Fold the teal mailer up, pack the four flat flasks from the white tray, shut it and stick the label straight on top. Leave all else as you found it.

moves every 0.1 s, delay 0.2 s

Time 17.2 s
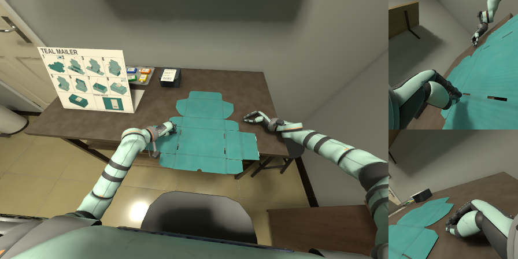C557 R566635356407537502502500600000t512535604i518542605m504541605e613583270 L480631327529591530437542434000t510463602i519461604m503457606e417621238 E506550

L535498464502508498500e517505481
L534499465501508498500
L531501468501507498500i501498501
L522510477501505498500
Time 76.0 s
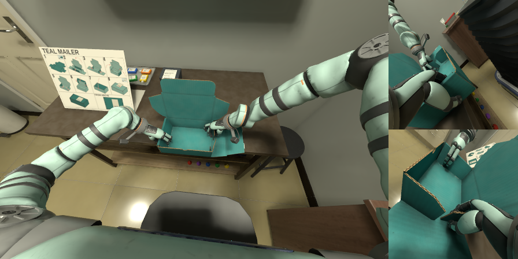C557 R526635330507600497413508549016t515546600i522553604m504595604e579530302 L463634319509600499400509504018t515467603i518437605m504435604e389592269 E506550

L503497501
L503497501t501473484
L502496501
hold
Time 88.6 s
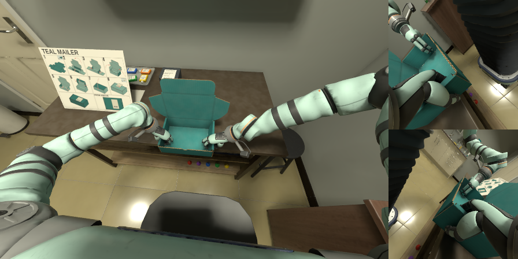C557 R520633313492600501402492517016t513532603i517559604m504562604e593538297 L463636320476597501403476505004t513463603i516447602m503445603e392588280 E506550

R498496500
Rt504528484m500497499
hold
Rt504527484
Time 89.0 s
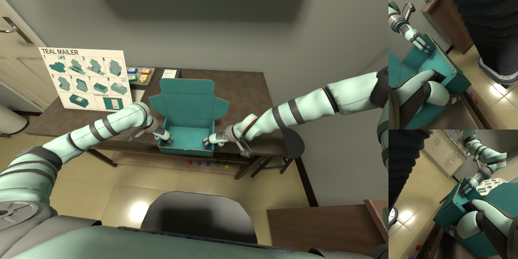C557 R521633313492600501402492517014t513534602i517559604m504561603e594537297 L463636319476597501403476505004t513463603i516447602m503445603e392588280 E506550

hold
hold
R495499500t503523488i500489497m500498500
R493501500t501510496i500495499m500499500
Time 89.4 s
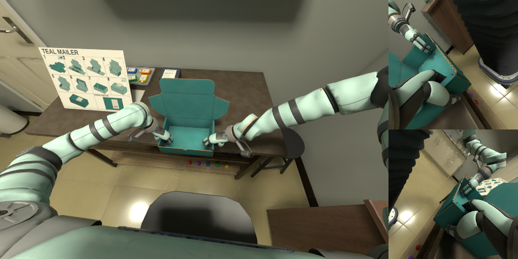C557 R521633313492600501402492517013t513534602i517558604m504561603e594537297 L463636319476597501403476505004t513463603i516447602m503445603e392588280 E506550

R491501501500499499500t500500499i500501500m500501500
R491501501t500501499i500503500m500502500
R493501501t501503499m500502500
Ri500501500m500499500
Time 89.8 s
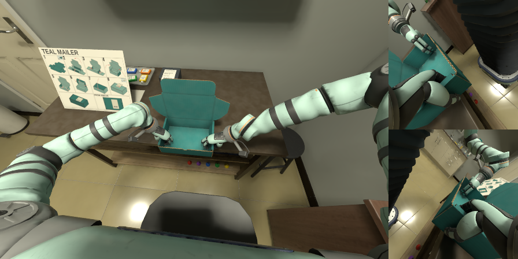C557 R519634313493600501402493517022t512526604i518558604m504561603e592538298 L463636320476597502403475505004t513463603i516447602m503445603e392588280 E506550

Rt501509498i500498500m500498500
R498500501499500500500t501511497i500496500m500497500
Rt501512497m500497500
Rt502514496i500496500
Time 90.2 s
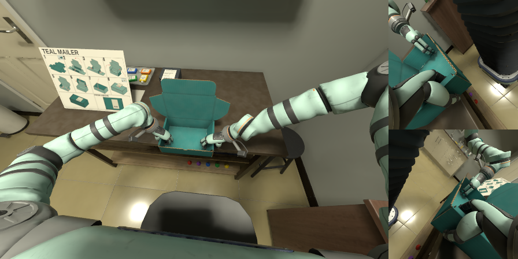C557 R518634314494600501402494517024t512523604i518559604m504561603e591538299 L463636320475597502403475505004t513463603i516447602m503445603e392588281 E506550

Rt502511497i500501501m500501501
R499500500500500501500t501500500i500503501m500498502
R500500500501500502500t501499500
R500500500t501506499i500495499m499500500
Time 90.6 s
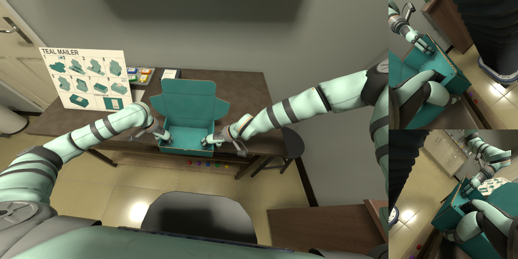C557 R518634314494600501402494517023t512524604i518559605m504559605e591538299 L463636320475597502403475505004t513463603i516447602m503445603e392588281 E506550

R501499500500500501500t502522493i499485496m500496498
Rt504533485i499478492m500492496
R501498500t505534482i499481492m500491496
R500497500t505534483i500482493m500492498
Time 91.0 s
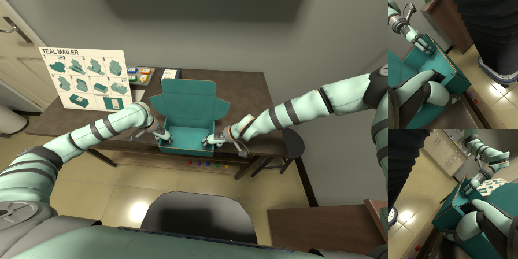C557 R519634313492600501402492517016t512526604i517553604m503555603e593539298 L463636320475597502403475505004t513463603i516447602m503445603e392588281 E506550

R499497500t505531484
R498496501m500498500
R498496501t505529484i499487494m500496499
R498497500
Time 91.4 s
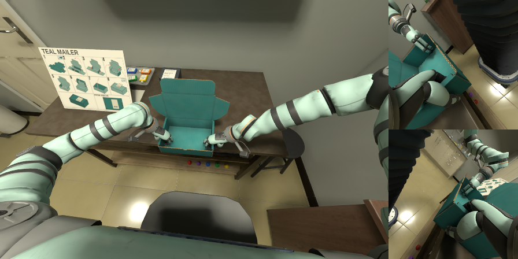C557 R520634313492600501402492517005t513532602i518548603m503550602e593538298 L463636320476597501403476505004t513463603i516447602m503445603e392588280 E506550

R499497500m501496498
Ri501486494
Rt505528484m500495497
hold
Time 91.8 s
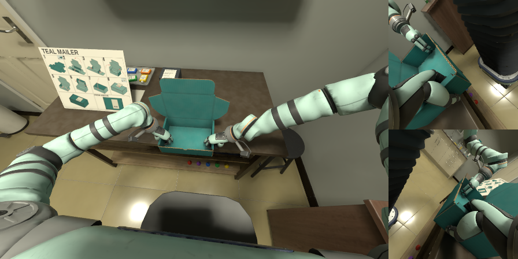C557 R520634313492600501402492517004t512533602i516548603m504550602e594538297 L463636319476597501403476505004t513463603i516447602m503445603e392588280 E506550

hold
R497499500499500494500
R496501500497500488500
R495501500497500486500
R495502501498500486500
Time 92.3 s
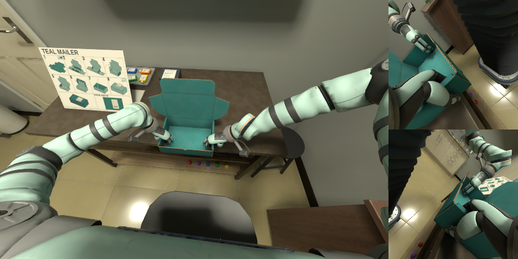C557 R520634313501600499401501517004t512533602i517548603m503550602e586533300 L463636319476597501403476505004t513463603i516447602m503445603e392588280 E506550

R496504501498500487500
R497507501498500489500
R497511501498500491500
R498512501499500493500i500486493m501498500
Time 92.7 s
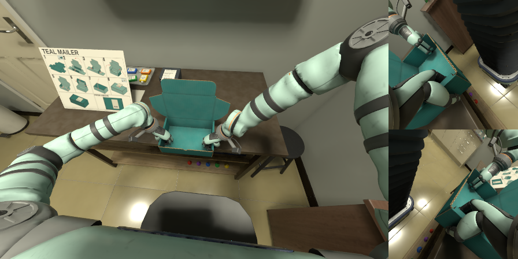C557 R520635314519598497403520517004t512531603i517546602m503549601e567524303 L463636320475597502403475505004t513463603i516447603m503445603e393588281 E506550

R499511501499500496500
hold
R499511502499500498500
hold
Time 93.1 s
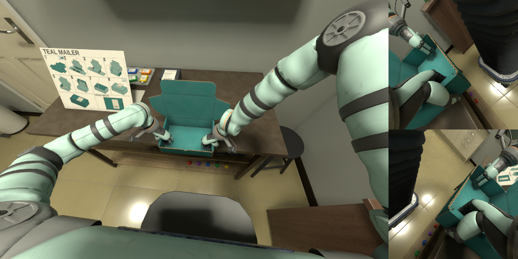C557 R519636314524597496404524517004t512530603i515545601m504548601e559523303 L463636320475597502403475504004t512463603i516447603m503445603e393588282 E506550

R500500503500500500500 L500501503500500500500
hold
hold
R499502500
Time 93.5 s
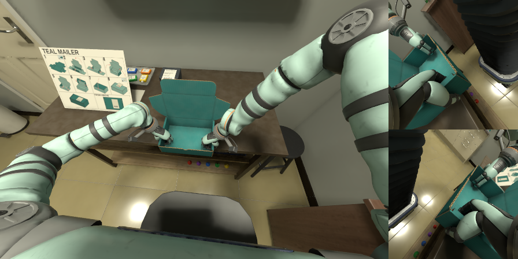C557 R519635314523597496404523517004t512530603i515546602m504549602e561522302 L463636320476597503403476504004t513462603i516447603m503445603e392588280 E506550

R499502499500500499500 L500502499
R499502500t505528485i501488495 Lt504471483i501513496
Rt504524489i502492497m499500500 Lt503475486i501510497m500501499
Rt504521492i502494499m500501501 Lt503479489i500507498m500500499
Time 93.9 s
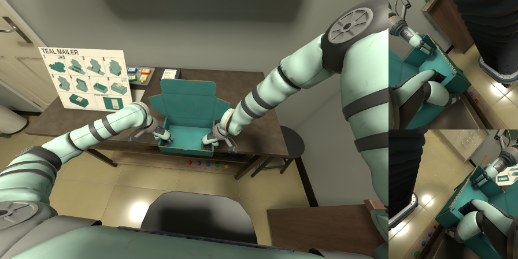C557 R519635313523597496404524517004t512530603i515546601m504549602e561522302 L463636320476597503403476504004t513462603i516446603m503444603e392588280 E506550

R501502501t503518493i502495499m500502501 L502502500t502481491i500506499m500499500
R503502502t503517494i500496499 L504502501t502483492i500505499
R507503503t502515494 L509502503t501484493
R512503506t501513495 L514502506i500504500m500499501
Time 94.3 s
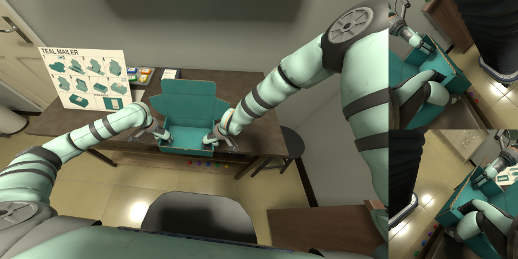C557 R520635314524597496404524517006t513531603i518547603m504550603e561522302 L463636320476597503403476504006t513463604i517446603m503443603e392587280 E506550

R516502508i500496499m500501501 L518502508t501484493
R519502510t501512496 L521502509t501485493i500503499m500499500
R523502512 L524502511m500499500
R525502514m500501500e514504500 L527502513e514504510
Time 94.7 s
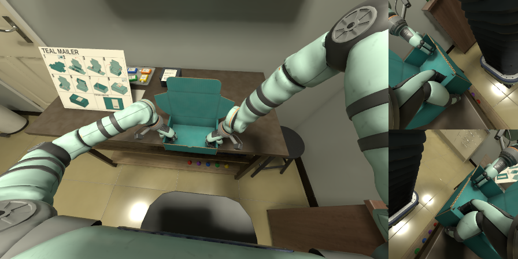C557 R526635317524597496404524516007t513531603i518548603m504552604e563521301 L469636323476597502403476504007t514463604i518446604m503442604e399589285 E506550

R528502516t501511496e523507500 L530502515t500486494e529506517
R531502517e525508499 L533502516e533507517
R532502517e525508498 L535502516
R534502518e522509498 L535502517
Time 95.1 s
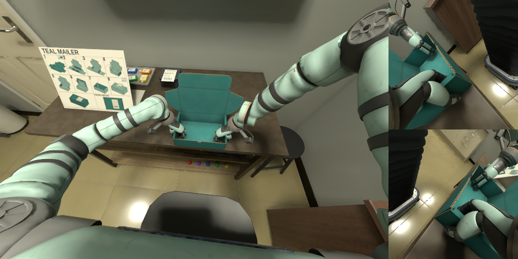C557 R538635324524597496404524516007t513531603i518548603m504552604e572522301 L481636330475597502403475504007t513463604i518446603m503442603e410591293 E506550

R534502518e522509497 L536502517
R534502519e521511497 L537502518
R535502519 L537502518
R534502519 L536502517m500498501
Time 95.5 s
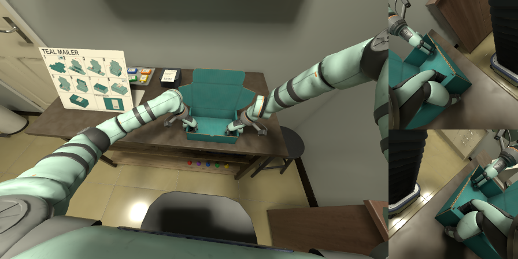C557 R550635331524597496404524516007t514531603i518548603m504552604e580524300 L493636337475597502403475504007t513463604i518446603m503442603e421591298 E506550

R533501518e519514496 L535503516
R531501517e521518496 L533503516
R529502516t501510496e519518495 L531503515
R526502515e516519496 L529503513500499500500i499503500
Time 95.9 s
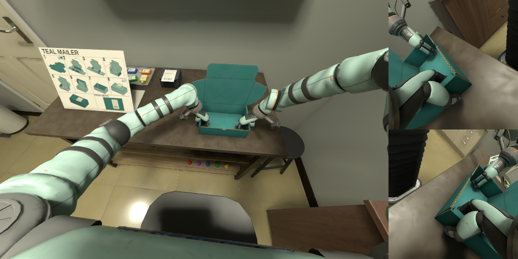C557 R566635340524597496404524516007t513531603i518548603m504552604e591530297 L509636346476597502403476504007t513463604i518446603m503442603e441588304 E506550

R524501513e513516496 L526503512
R521501511e510515497 L523503510
R517501510500499500500e506514498 L518503508i500502500
R513501508e503511499 L515503507
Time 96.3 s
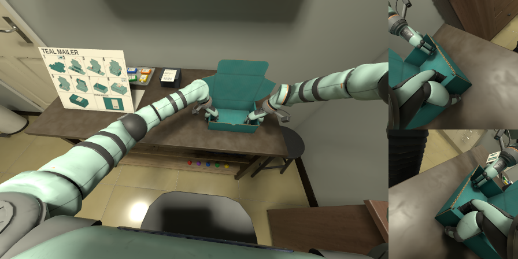C557 R576635345524597495404524516007t514530603i518548603m504552604e597537295 L520636352476597501403476504007t513464604i517447603m503443603e454583306 E506550

R509501505i499495498e503509499 L511503504
R506501503e502507499 L507503502
Re500504500
Rt501510497
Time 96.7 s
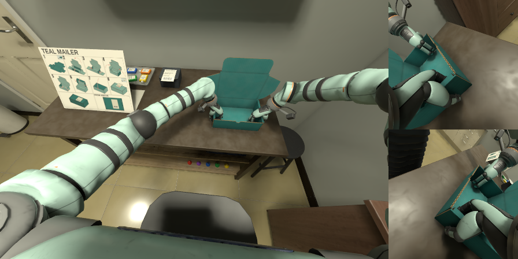C557 R581635348523597496404524516007t514530603i517548603m504552604e599539295 L524636354476597502403476504007t513464604i517446604m504443603e460581306 E506550

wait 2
Rt501508498i500496499 Lt501488495m500499500
Rt500503499i500498500 Lt500496499i500501500
Rt500499500i500501500 Lt500501500i500499500
Rt500499500i500501500m500502500 Lt500501500i500498500
R500501500t500498500i500502500m500503500 Lt500501499i500497500m500497500
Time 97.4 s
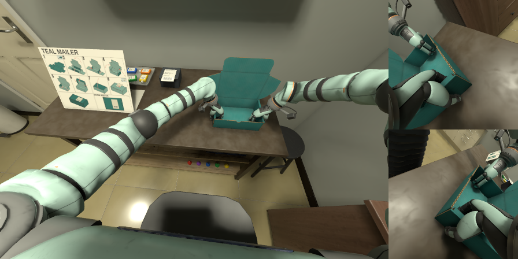C557 R581635348524597496404524516009t513529603i517549603m504552604e599540294 L524636354476597502403476504008t513465604i517447603m504442603e461580306 E506550

Rt500498500i500502500m500503500 Lt500501500i500496501m500496501
Rt500493500i500506500m500505500 Lt500505499i500492501m500492501
Rt500485500i500515501m500511501 Lt499520500i500482502m500484502
Rt500481500i500516501m500513501 Lt499526499i500475502m500478502
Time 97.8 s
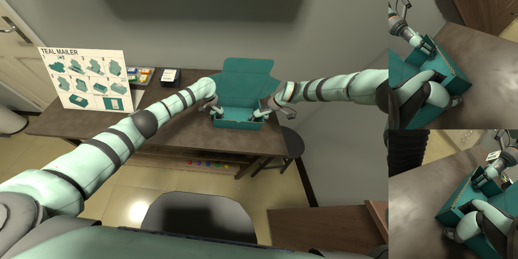C557 R581635348524597496404524516016t513526604i517552603m504556604e599540294 L524636354476597502403476504012t513468604i517446603m504441603e461580306 E506550

Rt500485500i501514502m500514502 Lt500522499i500472501m500476502
Rt499495501i501513502m500512502 Lt500508500i501472500m500478501
Rt500501501i501512502m500510502 L501506499t500499501i501473498m499480501
Ri501512501m499509502 Li501474497m499483501
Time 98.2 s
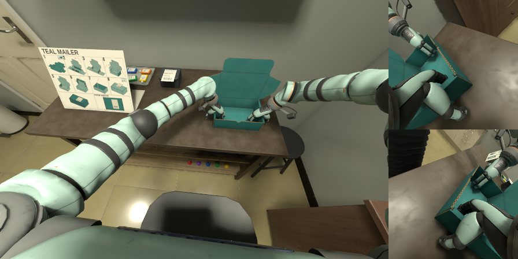C557 R581635348524597496404524516043t513509604i517562604m504565604e599540295 L524635354476597502403476504047t513492604i517435605m504429604e461580307 E506550

Rt500502500i501512500m499509501 Li501476496
hold
Ri500511500m500507501
Li501490498m500491501
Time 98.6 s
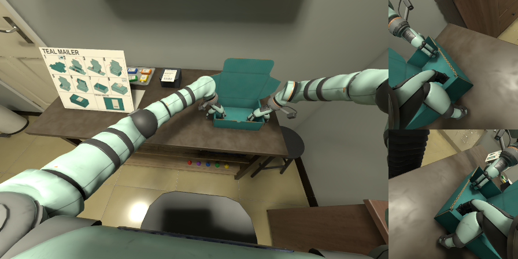C557 R581634349523597496404524516045t513511605i518567605m503570605e599540295 L525635355478597502403478504057t513489605i518418604m503420604e461580307 E506550

Rm500506502 Li501496500
Ri500509500 Li500501501m500492502
Rm500505502 Li500504502
Ri500507500 Li500507502m500493502
Rm500504501 Li500509501
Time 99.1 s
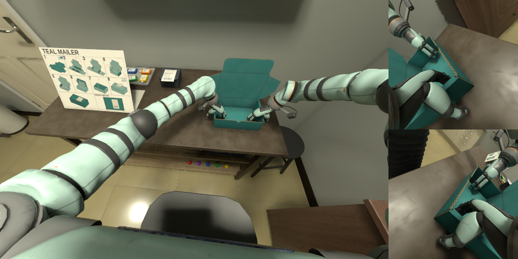C557 R581634349523597496404523516047t513511605i518570605m503571605e599540295 L525635355479598502402479503060t513489605i518412603m503421605e461580307 E506550

Ri499504500 Li500511501
Ri499503500 Li500513501m500492501
Ri499502500 Li500512501
Ri499501500m500503501 Li500509501
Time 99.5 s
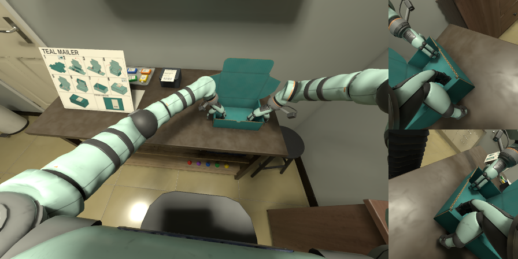C557 R581634349522597496404523516048t513511605i518572605m503570606e599540295 L525634355479598502402479503057t513489605i518416604m503423606e461580307 E506550

Ri499500500
Li500501500m500493501
Ri499499500
Li500501500m500494502
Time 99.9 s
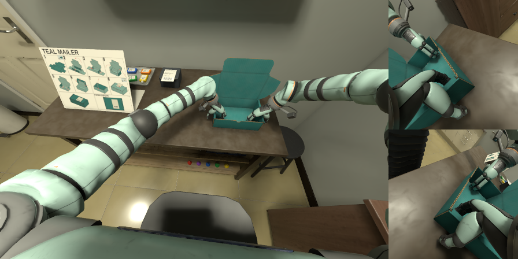C557 R581634349522597496404523516047t513511605i518571605m503570606e599540295 L525635355478598503402478503051t513489605i518429605m503423605e461580307 E506550

Ri499498500m500504500
hold
Ri499497501
Lm500495503
Ri499496501m501503501
Li500502500
Ri499496500m500501501
Ri499496500 Lm500496502
Ri499495499m500501500 Li500501500
Rm500500501
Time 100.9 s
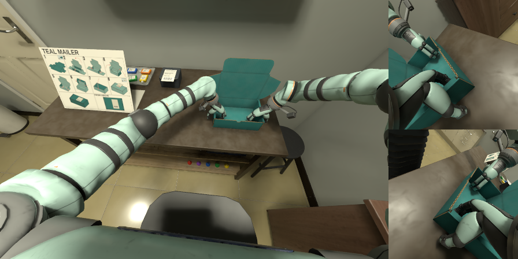C557 R580634348522597496404523516046t513511605i518569606m504571605e599540295 L526634355479598503402478503049t513489605i518432605m503423605e461580307 E506550

Rm500500501
Ri500501500m500499501
Ri501502500
Lm500496502
Rm499498502
Lm500497502
hold
Rm499498502
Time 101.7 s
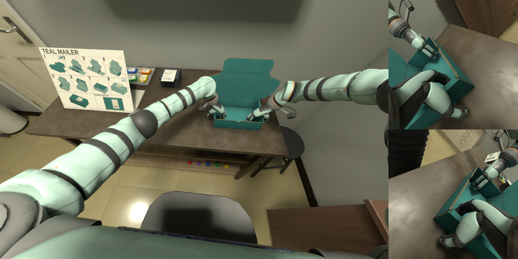C557 R580634348522597496404523516045t513511605i518567605m504571605e599540295 L526634355479598503402478503049t513489605i518432605m503423605e461580307 E506550

Rm499497502
hold
R503504500 L496507499m501498502
R503492500e503495497 L497496499
R502477499m500499501e509487493 L497481500
R500466499m500499499e509481491 L498468499m500501500
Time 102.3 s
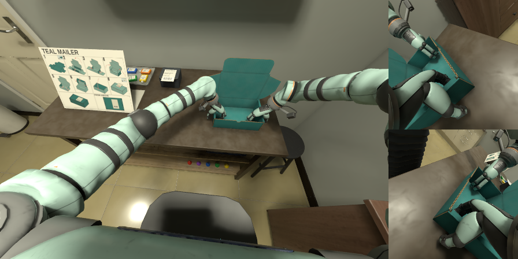C557 R581633348523597496404523515044t513511605i518567605m503568607e600539293 L525634354477597502403477504050t513489605i518432605m504422606e460580306 E506550

R498463497e505480493 L498463496m499504499
R497465493502501501500e507479490 L495464495500499500500m499506499
R497469490504503503500e512480486 L492467495500498499500m500506499
R497475486506504505500 L485471495501496497500m500505499
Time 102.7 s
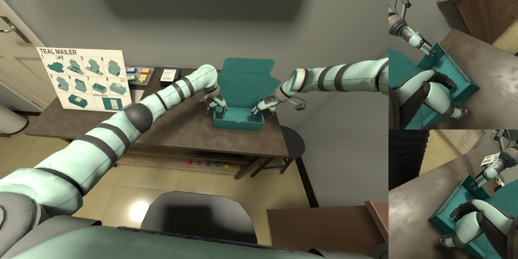C558 R580620347523597496404523516043t513511605i518567605m503567606e603531289 L524621353476597502403476503048t513489605i518432605m503424606e457576308 E506550

R497479483508504506500 L478475493501493496500m500504499
R495483481509505507500 L471479490501492495500m500504500
R494487479510505508500 L467483487501491494500
R494488478510505509500 L466485486501490493500
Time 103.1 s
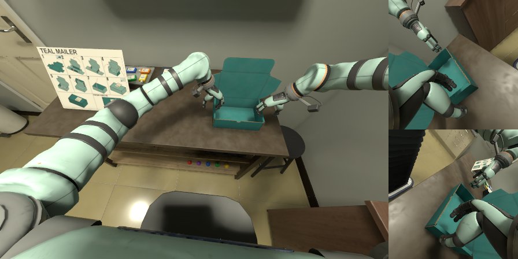C558 R579609340514599508404512525043t513511605i518567605m503567606e613520276 L515608350481598502402482493045t513489605i518432605m503431605e441575310 E506550

R495488479510505509500 L466486487501490493500
R496489479509505508500 L466487487501490493500
R495490479509505508500 L466487487501489494500
R494489479510505509500 L466486487500490494500
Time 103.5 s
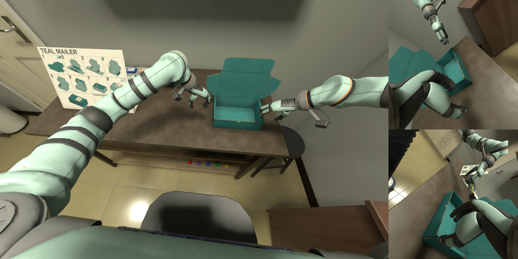C557 R577604331503597523406495533043t513511605i518567605m503567606e624520262 L501602344492600503403493478044t513489605i518432605m503432606e421578305 E506550

R495489478510505509500 L466486487500490493500e465504480
R495489478510505508500 L466486487501490493500e466504477
R494489479510505508500 L466486488502490494500e466501477
R495491483508504507500 L472489490501492495500
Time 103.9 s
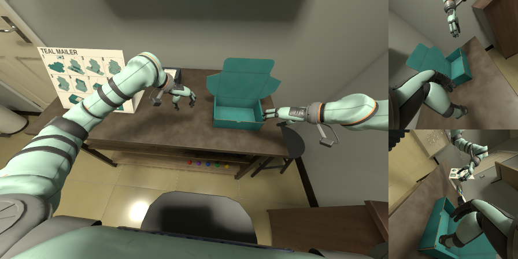C557 R575601324494593536410479538043t513511605i518567605m503567606e629524250 L488597340500600504407502464044t513489605i518432605m503432606e409579299 E506550

R497493488506503506500 L479492492500494496500
R497493490505502505500 L483492494500495497500
R498494490505502504500 L484493494500495497500
R497495491505502504500 L484493493501495497500
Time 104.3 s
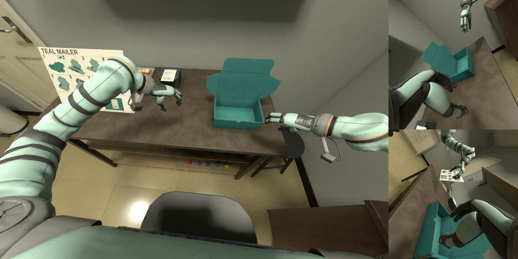C557 R573597318487587547415466540043t513511605i518567605m503567606e634529238 L477592336507600506412509454044t513489605i518432605m503432606e396578290 E506550

R497495491504502504500 L486493493501496497500
R497495491504502503500 L487494494501496497500
R496495491505502503500 L487494495500496498500
R498495491505502504500 L487494495500496498500
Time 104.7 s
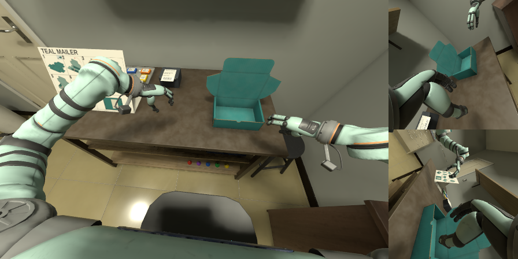C557 R572595314484584553418459541043t513511605i518567605m503567606e635534230 L471589333511599508416514448044t513489605i518432605m503432606e389577284 E506550

R502496493503502503500 L491496496
hold
R500498499 L499499499500500500500
hold
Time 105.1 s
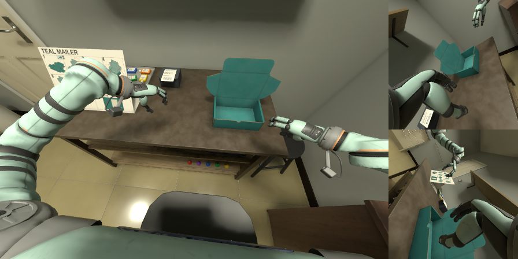C557 R572594312483580557421454541043t513511605i518567605m503567606e636540223 L467588332513599509419516444044t513489605i518432605m503432606e385576279 E506550

hold
hold
hold
R500498496 L499499498
R500498496
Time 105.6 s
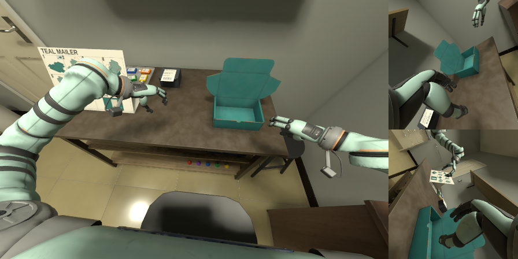C557 R572594312482580557421454541043t513511605i518567605m503567606e636540223 L467588332513599509419516444044t513489605i518432605m503432606e385576279 E506550

L499499499
hold
hold
hold
R501497500500502500500
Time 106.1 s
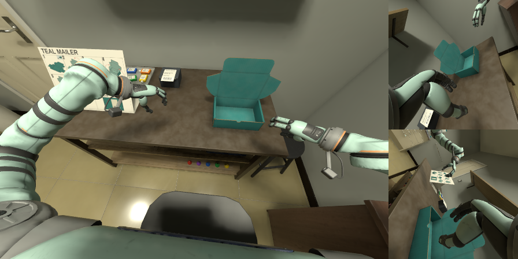C557 R572594311482580557421454541043t513511605i518567605m503567606e636540222 L467588332513599509419516444044t513489605i518432605m503432606e385576279 E506550

R506495505500506500500
R514491512499511500500 L499499499
R523488517497518500500e501511495
R532486517494523501500e501517491
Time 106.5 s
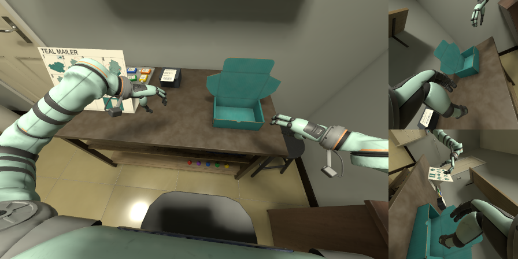C557 R574592313486580558424454546043t513511605i518567605m503567606e636540222 L467588332513599509419516444044t513489605i518432605m503432606e385576279 E506550

R539485511491526502500e501521487 Le500500500
R545485501487528503500e500524484 Le502504500
R547486489484527505500e498523482
R544487477482523506500e497523478
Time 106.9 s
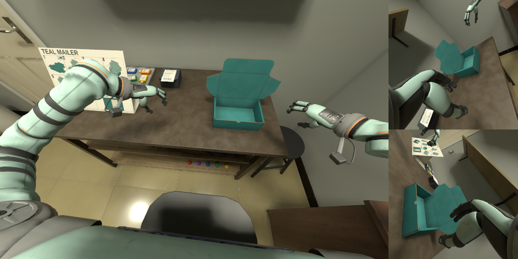C557 R590587319503587550447460574043t513511605i518567605m503567606e637546218 L466588332513599509419516444044t513489605i518432605m503432606e384576279 E506550

R539488466480519506500e496521477
R533487459481514506500e494517480
R526487457483509506500e494513480
R519488459485505505500e495509481
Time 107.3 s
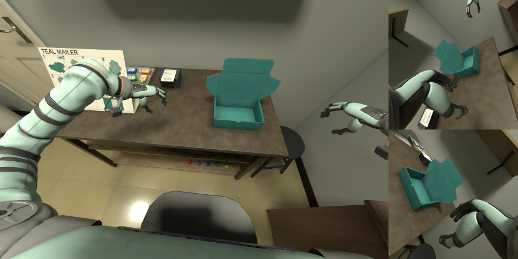C557 R608582307506597522477480595043t513511605i518567605m503567606e635556209 L466588332513599509419516444044t513489605i518432605m503432606e385577279 E506550

R514489465489503503500e495506486
R509492474492501502500e496504491
R504495485
R501497494
